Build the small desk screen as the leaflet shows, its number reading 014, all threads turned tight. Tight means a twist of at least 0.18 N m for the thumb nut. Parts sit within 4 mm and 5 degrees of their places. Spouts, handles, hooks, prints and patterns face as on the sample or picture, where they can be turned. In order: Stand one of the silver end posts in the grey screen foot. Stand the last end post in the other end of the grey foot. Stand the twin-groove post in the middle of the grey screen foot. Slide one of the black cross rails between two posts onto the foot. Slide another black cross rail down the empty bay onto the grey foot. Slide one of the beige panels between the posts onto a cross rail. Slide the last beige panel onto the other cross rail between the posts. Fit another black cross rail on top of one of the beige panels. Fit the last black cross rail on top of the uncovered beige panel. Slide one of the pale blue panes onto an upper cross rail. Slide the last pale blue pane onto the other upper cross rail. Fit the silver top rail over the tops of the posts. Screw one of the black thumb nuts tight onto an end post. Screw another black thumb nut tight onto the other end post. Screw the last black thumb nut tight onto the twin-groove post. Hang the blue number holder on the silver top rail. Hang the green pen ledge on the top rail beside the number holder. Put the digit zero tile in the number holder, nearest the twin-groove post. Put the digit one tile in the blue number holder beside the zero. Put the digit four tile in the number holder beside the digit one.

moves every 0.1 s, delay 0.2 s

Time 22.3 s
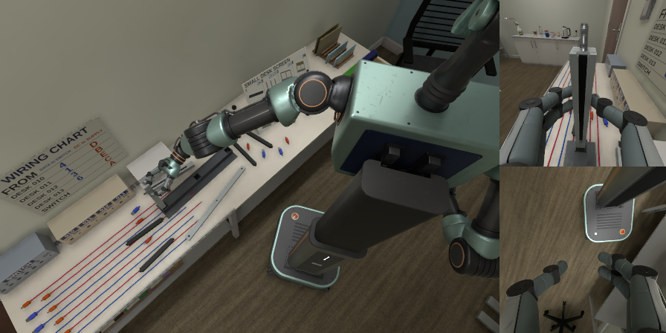C564 R665786349495600496404496529045t500469645i512530646m488530646e654695281 L407759350437531429425501566018t500517644i512482646m488482646e472675358

hold
hold
Lt500471485m500527487
hold
L502497501
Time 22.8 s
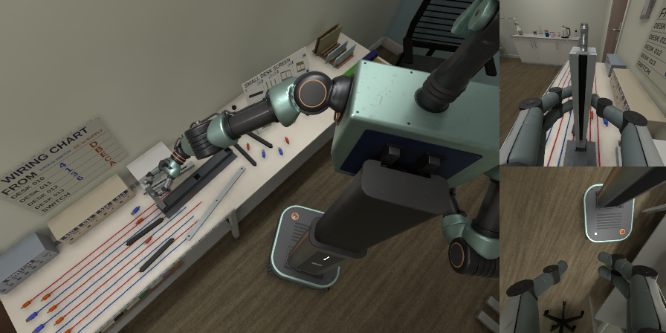C564 R665786349495600496404496529045t500469645i512530646m488530646e654695281 L408760350437531429425501566018t500517644i512482646m488482646e472675358

hold
hold
hold
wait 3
L502501501
L502503502
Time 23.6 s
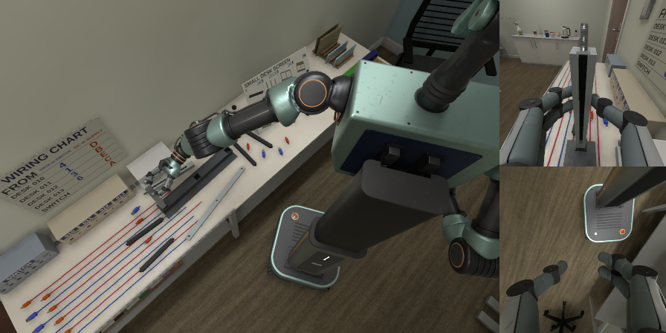C564 R665786349495600496404496529045t500469645i512530646m488530646e654695281 L408759351437531429425501566018t500517644i512482646m488482646e472675358

L502504502
L502503501
L502504500
L502504500
L501504501
